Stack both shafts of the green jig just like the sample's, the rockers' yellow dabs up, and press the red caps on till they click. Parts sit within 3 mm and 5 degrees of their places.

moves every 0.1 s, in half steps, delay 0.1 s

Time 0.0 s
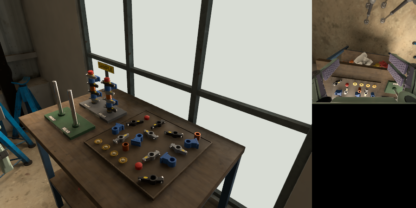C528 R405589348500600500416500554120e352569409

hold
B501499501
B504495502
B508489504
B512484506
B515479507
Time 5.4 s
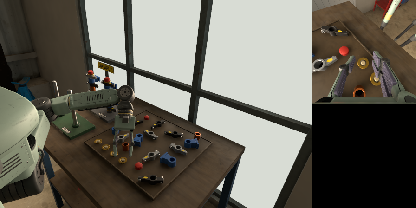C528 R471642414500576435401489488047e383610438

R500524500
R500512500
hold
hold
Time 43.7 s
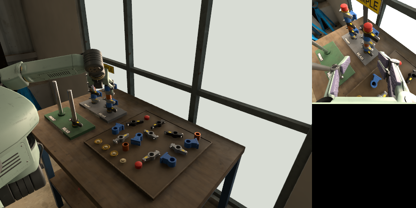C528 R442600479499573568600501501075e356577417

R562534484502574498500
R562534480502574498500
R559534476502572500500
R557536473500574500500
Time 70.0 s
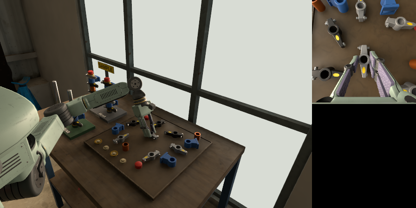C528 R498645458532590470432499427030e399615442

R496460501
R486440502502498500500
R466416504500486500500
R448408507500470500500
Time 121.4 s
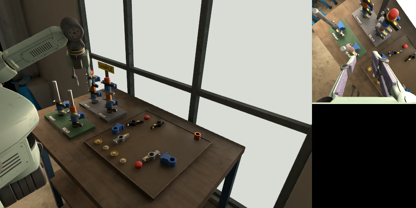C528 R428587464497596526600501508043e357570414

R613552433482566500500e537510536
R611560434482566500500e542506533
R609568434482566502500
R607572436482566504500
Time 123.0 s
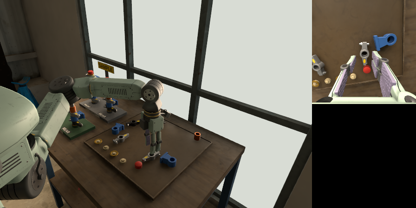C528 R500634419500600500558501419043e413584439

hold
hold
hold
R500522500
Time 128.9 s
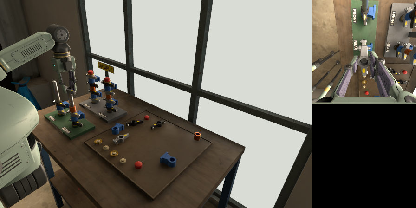C528 R401598472500600501565500576030e349571406

R500564500
R500562500
R500544500
R500528500
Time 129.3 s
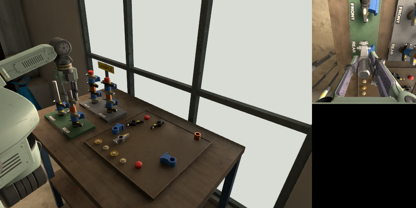C528 R401612472500600500565500576030e345577405

R500512500
R500506500500500500514
hold
hold
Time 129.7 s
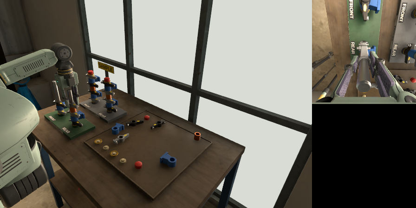C528 R401615472500600501565500576031e345577405

hold
hold
hold
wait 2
R502492500
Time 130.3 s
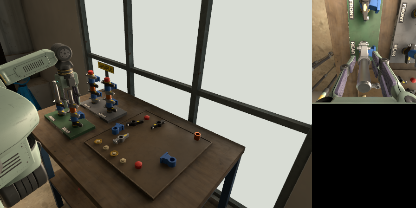C528 R401615472500600501565500576044e345577405

R506484497
R523472487
R545468472
R573474454498504500500
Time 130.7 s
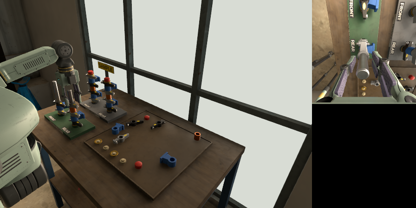C528 R406610469500600501565499576044e347574406

R593486442498510500500e522486517
R607502436500524500500
R616514431500540498531
R620524428498552498500
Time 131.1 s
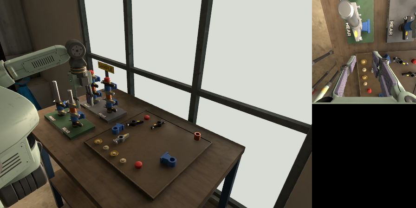C528 R427609456500600501577500564044e353572411

R620528430498556498500
R615532435500556500500
R617536435500558498500e572514559
R617536437498558498500e582518562
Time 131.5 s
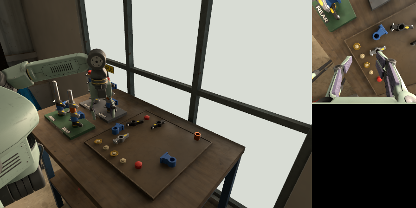C528 R452616441500600500596500527074e366573422

R619538439498556498500e598518560
R618538443500556498500
R622538444500556498500
R624538446500558498500
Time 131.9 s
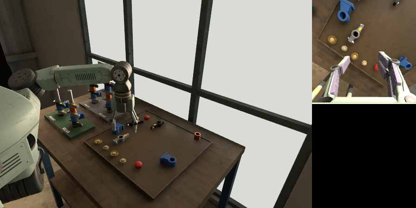C528 R478624428499600500599500486075e389576433

R624536448500556498500
R623534454502554498500
R625532456502552498500
R613524466500538498500e615524502
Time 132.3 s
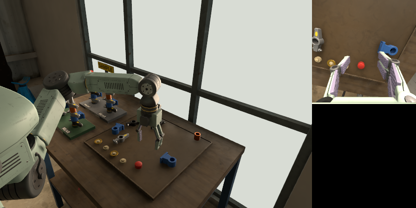C528 R501630419499600500587501451075e410578437

R593516474500522498500
R562512484500510498500
R537508489502504498500
R516502498
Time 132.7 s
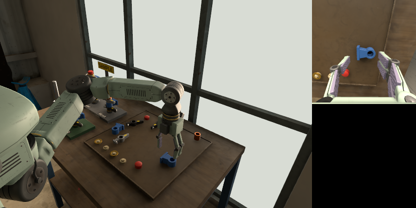C528 R519634413499600500579501439075e432582435

hold
hold
hold
hold
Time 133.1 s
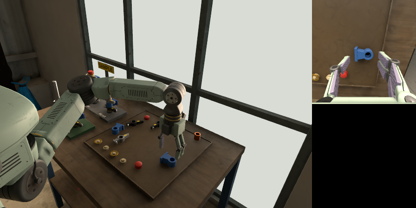C528 R519634413500600500579500439075e432582435

R498522500
R498544500
R500550500
R500544500
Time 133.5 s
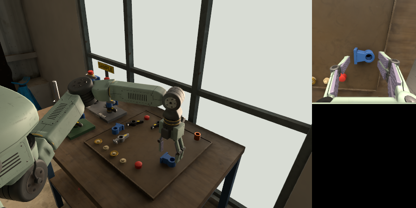C528 R519641413500600500579500439075e432585436

R500534500
R500524500
R500512500
hold
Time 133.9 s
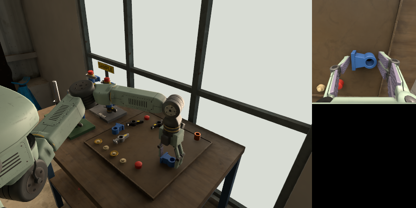C528 R519646413500600500579500439075e432587437

hold
R500500500500500500476
hold
hold
hold
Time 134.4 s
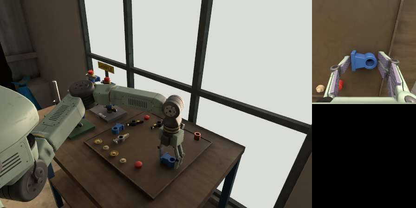C528 R519646413500600500579500439069e432587437

hold
hold
hold
hold
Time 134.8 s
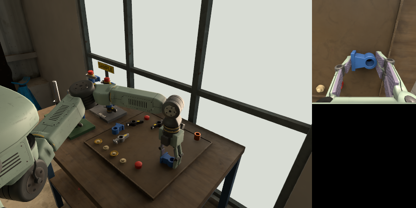C528 R519646413500600500579500439061e432587437

hold
hold
R500494500
R496482502
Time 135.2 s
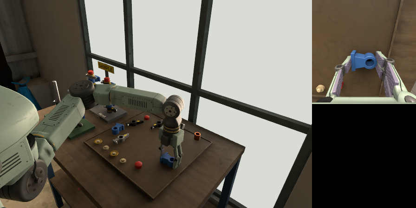C528 R519646413500600500579500439061e432587437

R489462505
R477446513
R455430526498506500500
R432422539498512500500
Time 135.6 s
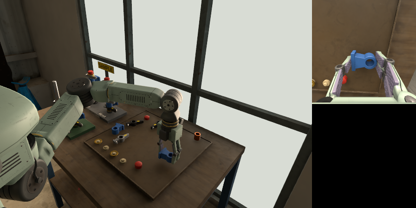C528 R515637415500600500579500438061e426582437

R415424547498526502500e418486504
R404424553498540502500e412496503
R396430556498550502500
R394436556501554504500
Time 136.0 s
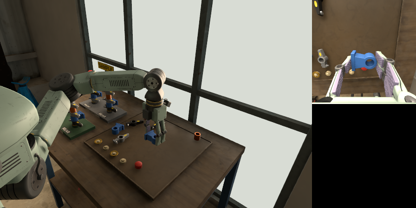C528 R497621426501600499563499423061e407580438

R392440556501556504500e407476480
R390442558501556504500e406474474
R388444558500554502500e407470465
R388446558500554502500e415480466
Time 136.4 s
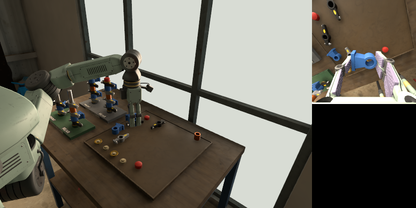C528 R474608438499600500527500404061e387576433

R386448559500554502500e418480460
R388452558500554502500e426478455
R388456558500554502500e434482456
R388456557500554500500e438480453
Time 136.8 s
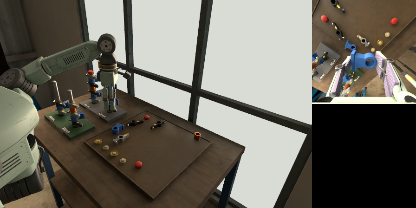C528 R450598450499600500488500401061e370572424

R385458559500554500500e444488459
R383462559500554500500e453488460
R383470559500550500500e460482459
R386476557500544500500e469478460
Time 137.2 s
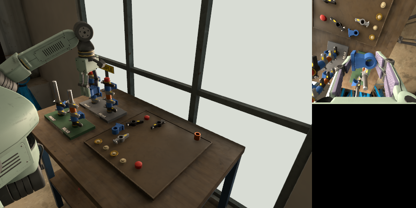C528 R426589463500600500450500413061e360569415

R398488551500532500500e476488471
R417502545500518502500e481498480
R444510533
R470508520502502502500
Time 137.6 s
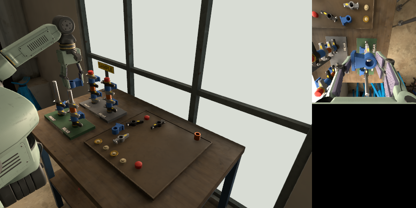C528 R406588473500600499433500425061e356568411

R489504507
hold
hold
hold
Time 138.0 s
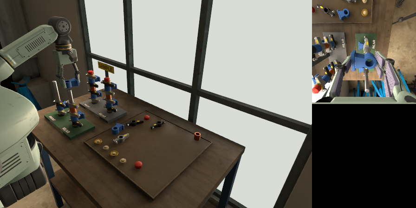C528 R403588475500600500433500426061e355569411

hold
R502508500
R504516498
R502524498
R500526500
R500534500
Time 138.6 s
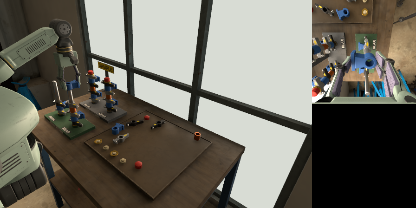C528 R404592475500600500433500426061e353571411

R500542500
R500554500
R500560500
R500550500
